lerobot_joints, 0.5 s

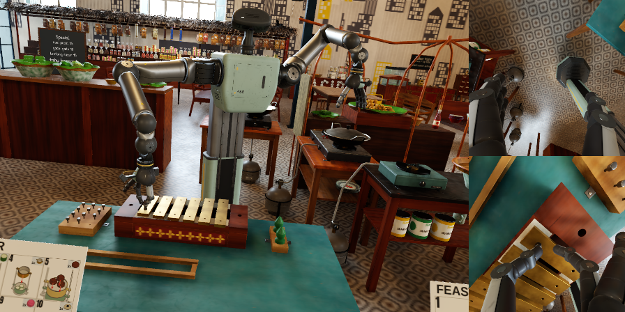R joints 84 81 -115 95 -62 -4 -97, 374 -545 931, -4 -3 -100, -94 -35 5, 16, tips 0 -16 143, 23 103 129, 0 18 146, -23 102 129. L joints 20 134 -11 127 -74 40 -150, 312 465 1305, 0 0 -100, 0 -100 0, 126, tips 0 76 145, 23 -74 147, 0 -74 147, -23 -74 147. Torso joints 891. Base. Camera 1542 -759 1517, -85 43 -31, 42 90 9
{"right_j1.pos": 84.4, "right_j2.pos": 81.5, "right_j3.pos": -115.0, "right_j4.pos": 95.1, "right_j5.pos": -62.4, "right_j6.pos": -4.4, "right_j7.pos": -97.3, "right_grip.pos": 13, "right_thumb_x.pos": 0.0, "right_thumb_y.pos": -16.0, "right_thumb_z.pos": 143.0, "right_index_x.pos": 23.0, "right_index_y.pos": 102.6, "right_index_z.pos": 129.0, "right_middle_x.pos": 0.0, "right_middle_y.pos": 17.8, "right_middle_z.pos": 146.2, "right_ring_x.pos": -23.0, "right_ring_y.pos": 102.4, "right_ring_z.pos": 128.9, "left_j1.pos": 20.5, "left_j2.pos": 133.7, "left_j3.pos": -10.8, "left_j4.pos": 126.7, "left_j5.pos": -73.8, "left_j6.pos": 40.5, "left_j7.pos": -149.7, "left_grip.pos": 100, "left_thumb_x.pos": 0.0, "left_thumb_y.pos": 75.7, "left_thumb_z.pos": 144.9, "left_index_x.pos": 23.0, "left_index_y.pos": -74.1, "left_index_z.pos": 146.5, "left_middle_x.pos": 0.0, "left_middle_y.pos": -74.1, "left_middle_z.pos": 146.5, "left_ring_x.pos": -23.0, "left_ring_y.pos": -74.1, "left_ring_z.pos": 146.5, "t1.pos": 890.5, "forward.pos": 0.0, "left.pos": 0.0, "turn_left.pos": 0.0}

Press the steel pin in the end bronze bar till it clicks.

{"right_j1.pos": 85.4, "right_j2.pos": 85.0, "right_j3.pos": -113.7, "right_j4.pos": 94.4, "right_j5.pos": -65.3, "right_j6.pos": -3.7, "right_j7.pos": -101.3, "right_grip.pos": 24, "right_thumb_x.pos": 0.0, "right_thumb_y.pos": -27.3, "right_thumb_z.pos": 147.2, "right_index_x.pos": 23.0, "right_index_y.pos": 102.2, "right_index_z.pos": 129.5, "right_middle_x.pos": 0.0, "right_middle_y.pos": 19.8, "right_middle_z.pos": 147.2, "right_ring_x.pos": -23.0, "right_ring_y.pos": 102.5, "right_ring_z.pos": 128.8, "left_j1.pos": 20.8, "left_j2.pos": 133.8, "left_j3.pos": -10.9, "left_j4.pos": 126.8, "left_j5.pos": -73.9, "left_j6.pos": 40.6, "left_j7.pos": -149.8, "left_grip.pos": 100, "left_thumb_x.pos": 0.0, "left_thumb_y.pos": 75.7, "left_thumb_z.pos": 144.9, "left_index_x.pos": 23.0, "left_index_y.pos": -74.1, "left_index_z.pos": 146.5, "left_middle_x.pos": 0.0, "left_middle_y.pos": -74.1, "left_middle_z.pos": 146.5, "left_ring_x.pos": -23.0, "left_ring_y.pos": -74.1, "left_ring_z.pos": 146.5, "t1.pos": 890.1, "forward.pos": 0.0, "left.pos": 0.0, "turn_left.pos": 0.0}
